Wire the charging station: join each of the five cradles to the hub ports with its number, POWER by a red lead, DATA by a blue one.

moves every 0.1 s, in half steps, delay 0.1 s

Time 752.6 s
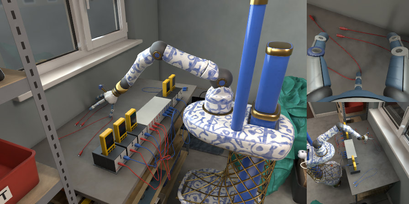C528 R412666555424565502535538586142t500418647i571541647m420549640e507569520

R556498552500504494500m501498501
R554498554499504493500m506495504
R554500554501504492500m508493505
R556502552501504492500m507494505
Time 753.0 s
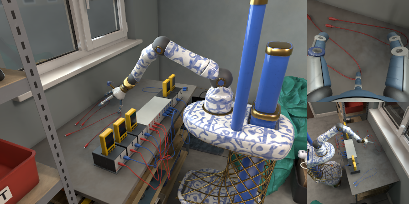C528 R424666567428569505540536585142t500418647i571541647m424545643e511565525

R556504552499504493500m505496503
R557504554499504493500
R560506554501504492500
R549506545
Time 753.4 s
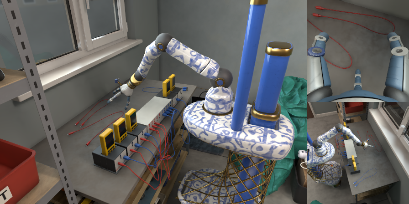C528 R437667578432573507544534583142t500418647i571541647m429541646e514562531

R530504529499502496500
R516502515
hold
hold
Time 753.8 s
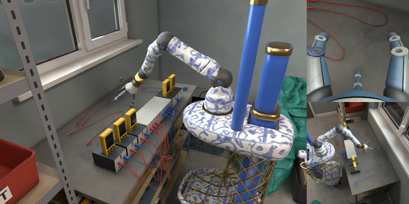C528 R441667582433574507545533583142t500418647i571541647m429541646e516562533

R499498498
R496484495
R492464494
R493444495
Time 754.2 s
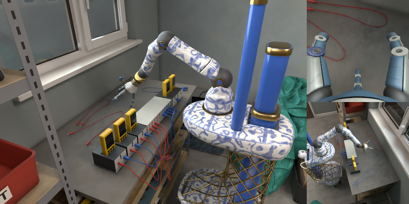C528 R440664582433574507545533583142t500418647i571541647m429541646e516560532

R496432495
R499438498
R500452500
R498474501
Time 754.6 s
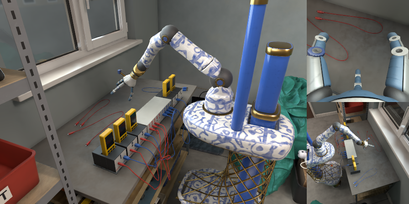C528 R440651581433574507546533583142t500418647i571541647m429541646e521553529

hold
hold
hold
Rt500503500i498499499m503498500
Rt500507502i491495503m512493504
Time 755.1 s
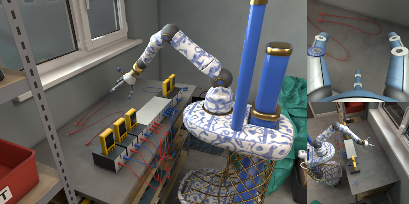C528 R440650581433574507546533583142t500419647i570541647m430541646e521552528

Rt500508502i480488506m515491504
Rt500508502i480488505m515491503
Rt500506501i480488503m511494501
Rt500506500i479488501m508495500
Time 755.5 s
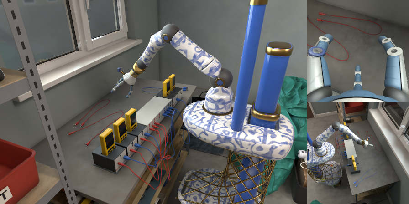C528 R440650581433574507546533583111t500429649i549528652m447531650e521552528

Rt500506500i480488499m508496499
Rt500507500i480488498m507496499
Rt500509500i480489496m507496499
Rt500510499i481489494m506496498
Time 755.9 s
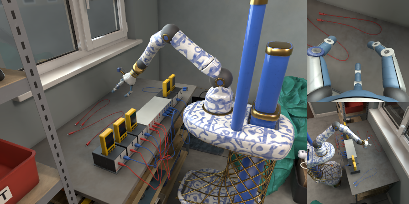C528 R440650581433574507546533583080t500437649i525514650m455526649e521552528

Rt500511498i481489493m506497498
Rt500509498i482490491m504498498
R503500500502498499500i483490490
R511500501502486499500i484491488
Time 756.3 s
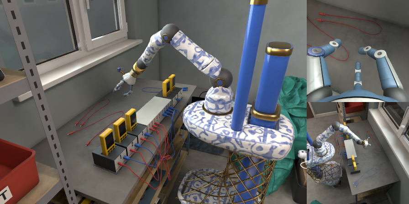C528 R440650581434574507545533583051t500449647i503502641m461523647e521552528

R521498503503472500500i485491487
R535498507503458500500i486492486
R543498508504446499500i489493486e507514539
R548498509504438499500i492496488e505522543
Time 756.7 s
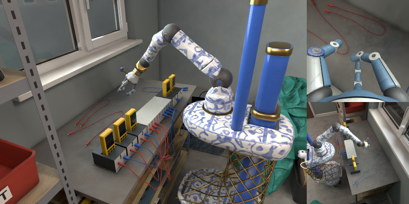C528 R447650582435575490519530594058t500450647i486492625m461523647e523553535

R550498509504434499500i495498491
R553498510506434500500i497499492
R552498511504434502500i499499493
R550498509504434502500i499499493
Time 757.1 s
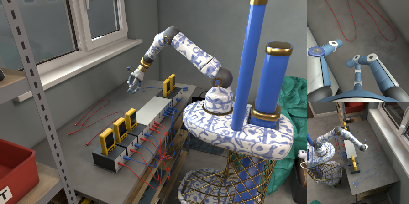C528 R458649583446576463473525593062t500450647i481490614m461523647e525560545

R550498509504434502500t500504498i500499493
R549498508504434505500t500503498i500500493
R549498508504434505500i500500493
R549498508503434503500t500502498i500500493
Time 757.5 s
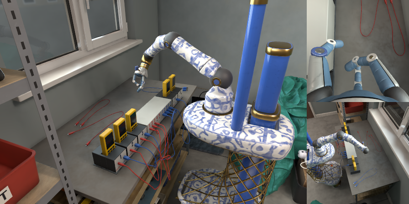C528 R469649584468577445431521569060t500453645i481489605m461523647e526568554

R549498508503434503500i501500493e494552526
R548500509501434504500t500502498i501501493e494554524
R548500509501434504500t500503498i501501494e496550520
R549500511501436504500t500503498e494544518
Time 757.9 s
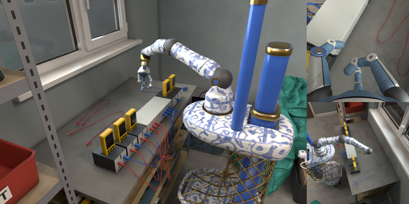C528 R481649586496578437406517528058t500455643i482490596m461523647e525579559

R550498512498436504500t500504498i500500499e495542512
R550498515498434504500t500504498
R548500519500434503500t500504498
R548500525498434501500
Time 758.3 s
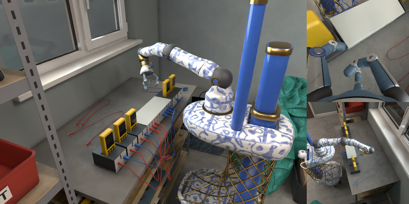C528 R493648590524578442403514480054t500460640i482490595m461523647e524586561

R550500531500434500500
R552500542502434499500
R556498552502434499500t500499500
R560500570500434497500
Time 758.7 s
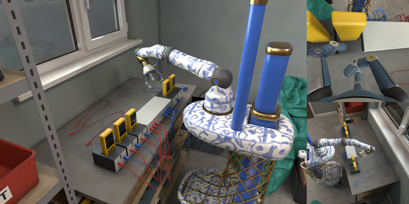C528 R505648599549577459424514436054t500462639i482490595m461523647e522588560

R565500584502436499500
R568504594500442500500
R572506599498448501500
R578512597496454501500
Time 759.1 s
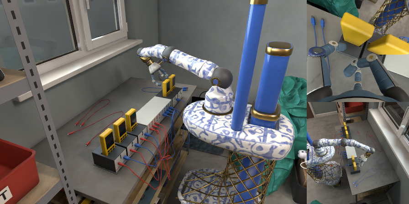C528 R520649619562577482458513410054t500461639i482490595m461523647e525589563

R585516590494460502500
R593526581491466502500
R598536568490470503500
R604548553487474503500
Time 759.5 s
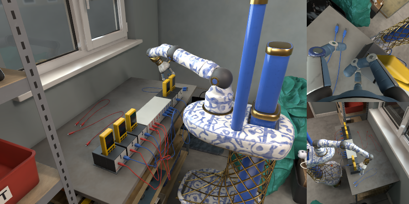C528 R541654637564576492482505402054t500461639i482490595m461523647e533588569

R602554539486476502500e528498518
R589552527489480502500
R568544518491486502500
R549532511493490501500
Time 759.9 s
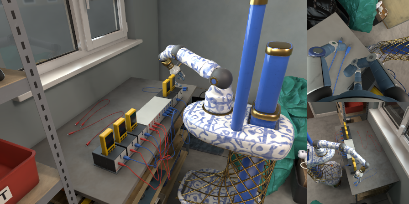C528 R560665643564576494497495400054t500461639i482490595m461523647e539589573

R536524506496492501500
R518512503
R506504500500498500500
hold
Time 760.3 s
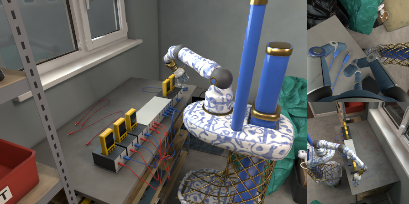C528 R565668644564576494501492400054t500461639i482490595m461523647e540589574

hold
B501500500
B506500500
B515500500
B524500500
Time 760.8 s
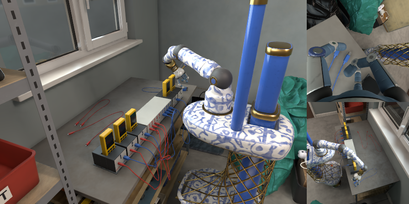C528 R563668644564576495501492400054t500461639i482490595m461523647e538589575

B529500500
B528500500
B521499500
B511499500
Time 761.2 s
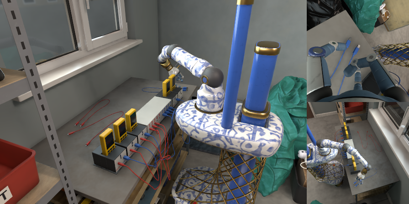C528 R552668650564576494501492400054t500461639i482490595m461523647e528589581

hold
hold
hold
hold
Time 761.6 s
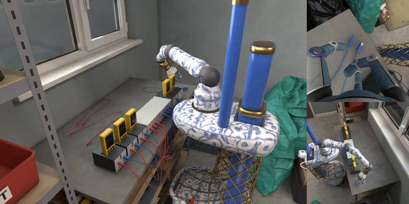C528 R551668651564576494501492400054t500461639i482490595m461523647e527589581

Rm503498500
Rm511493502
Rm508495504
Rm508495503
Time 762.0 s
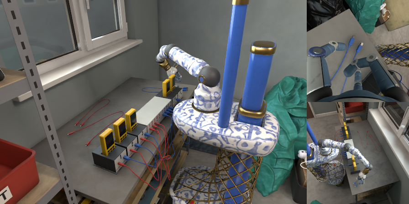C528 R551668651564576494501492400049t500461639i482490595m468519649e527589581

Rm511493500
Rm514492499
Rt500500501m514492498
Rm514492497
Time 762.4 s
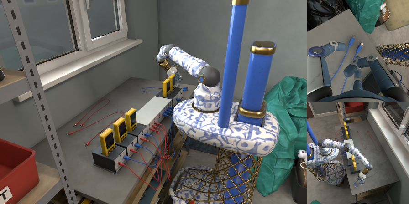C528 R551668651564576494501492400039t500461640i482490595m481511649e527589581

Rm514492495
Rt500499501m512493496
Rm507496497
hold
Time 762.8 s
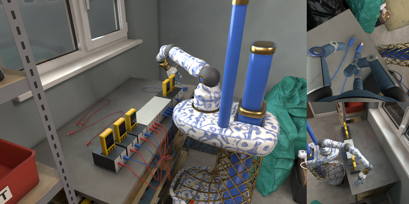C528 R551668651564576494501492400028t500460641i482490595m495503645e527589581

R503502500
R514514501t500499501
R527526503
R532536504
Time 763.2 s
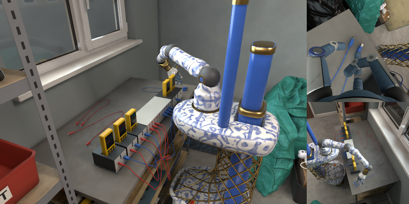C528 R554671651564576494501492400029t500459642i482490595m496502644e528590582

R532542504500498500500
R521538503
R511530501
R504524499
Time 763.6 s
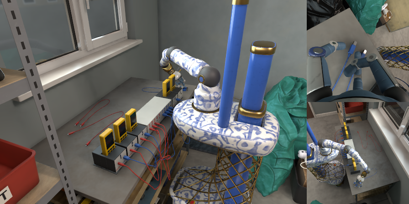C528 R559679652565576495501492400029t500459642i482490595m496502644e530594584

R500518500
R500512500
R500508500
hold
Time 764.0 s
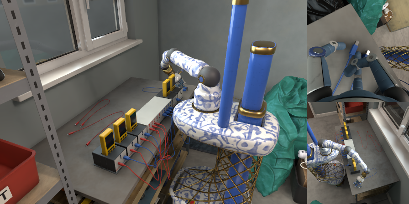C528 R559682652565576495501492400028t500459642i482490595m496502644e530596584

Rt500502498
hold
hold
R499500498
R499498498498500501500m499500501
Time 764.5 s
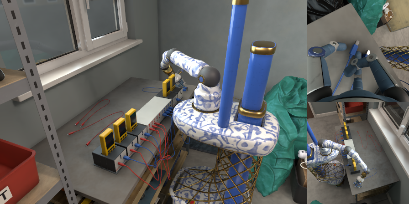C528 R559682652565576495501492400026t500461640i482490595m497502644e530597584

R499498498m499500502
Rm499500501
hold
R500500500
Rm499501499
hold
Rt500503500
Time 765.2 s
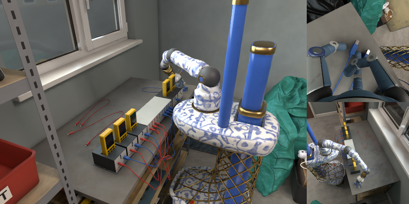C528 R559682652564577495502492400027t500461640i482490595m496502644e530596584

Rt500520499
Rt500514504m500500501
Rt500514503
Rt500516501
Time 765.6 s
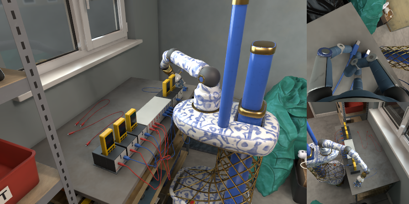C528 R559682652564577495502492400017t500477643i482490595m496503644e530596584

Rt500519497m501499501
Rt500523492m501497500
Rt500525487m501491498
Rt500525486m501483495
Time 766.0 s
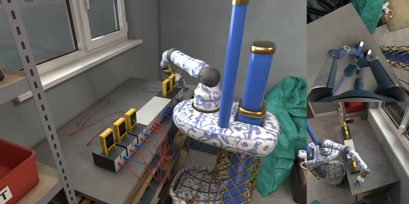C528 R559682652564577495502492400013t500491643i482490595m496512647e530596584

Rt500524486m505480492
Rt500521487m507478491
Rt500518489m510477489
hold
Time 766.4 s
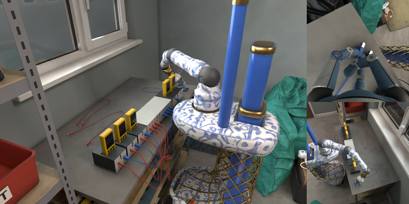C528 R559682652564577495502492400012t500495643i482490595m496516647e530596584

hold
hold
hold
R494480500
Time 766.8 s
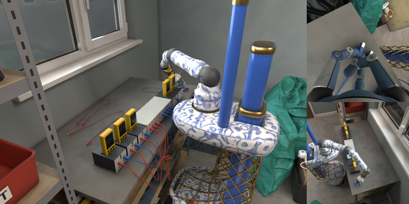C528 R559682652564577494502492400012t500494643i482490595m496516647e530596584

R490460501
R486446502
R484444503
R489452502
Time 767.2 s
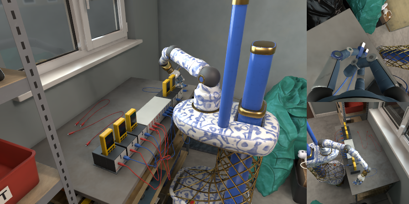C528 R556672652564577495502492400012t500494643i482490595m496516647e529590583

R493464501
R496480501
hold
hold
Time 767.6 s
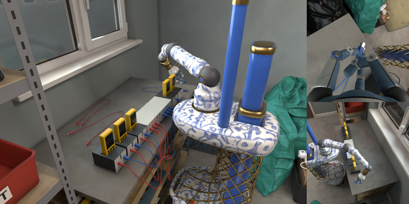C528 R555667652564577494502492400012t500494643i482490595m496516647e529587582

hold
B496500500
B487500500
B479500500
B480500500
